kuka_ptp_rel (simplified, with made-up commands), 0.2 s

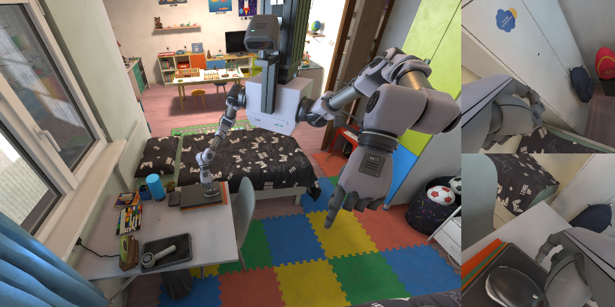R joints -31 30 103 61 -47 -60, 245 -342 105, 0 0 -100, 65 76 0, 39, tips 15 9 117, 24 83 118, 5 44 74, -11 40 66, -27 38 60. L joints -22 145 68 -22 50 164, 593 424 801, 0 0 -100, -100 0 0, 0, tips 32 -78 95, 26 -107 124, 5 -40 64, -11 -38 59, -27 -36 55. Torso joints 738. Base. Camera 955 409 1178, -63 -48 -61, -58 81 -5

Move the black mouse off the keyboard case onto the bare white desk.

R: PTP_REL {A1 2.68, A2 -2.19, A3 -5.40, A4 1.47, A5 -0.24, A6 -5.29}
R: GRIP(39.1)
L: PTP_REL {A1 0.01, A2 0.00, A3 0.09, A4 0.00, A5 -0.06, A6 0.05}
